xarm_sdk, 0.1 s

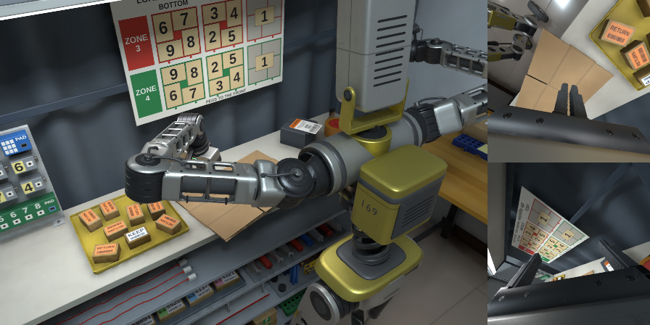R 407 -383 414, 88 47 -10, 31 -71 -64, 110. L 390 260 160, 6 -17 -98, 87 49 -3, 6. Base. Camera -469 646 890, 69 -42 -59, -54 -84 -3
right.set_servo_cartesian([407.0, -382.7, 414.0, -98.9, -49.8, -55.0])
right.set_gripper_position(850)
left.set_servo_cartesian([389.9, 260.3, 159.8, -178.2, 10.0, 119.8])
left.set_gripper_position(45)
base.move(0.0, 0.0, 0.0)

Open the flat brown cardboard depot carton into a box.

right.set_servo_cartesian([422.0, -374.2, 376.0, -96.3, -27.8, -65.2])
left.set_servo_cartesian([394.4, 285.3, 129.7, -179.0, 11.6, 112.1])
left.set_gripper_position(0)
